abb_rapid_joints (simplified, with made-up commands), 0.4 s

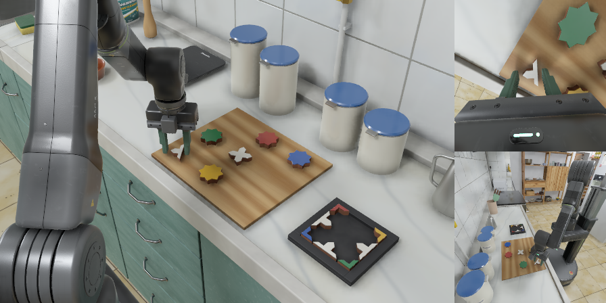R joints -44 50 86 0 44 2, 471 310 32, 0 0 -100, 67 -74 0, 42. Torso joints 481. Base. Camera -22 -480 773, 49 60 -63, 76 -65 -2
MoveAbsJ [-44.3,49.6,86.5,-0.1,44.0,2.4], v10, fine, tool0;
g_MoveTo 42.3;
Set_torso [480.8];
Set_base [0.0,0.0,0.0];

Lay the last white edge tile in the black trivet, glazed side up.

MoveAbsJ [-44.3,49.8,86.5,-0.1,43.8,2.5], v10, fine, tool0;
g_MoveTo 2.3;
Set_base [-0.1,-0.1,0.0];
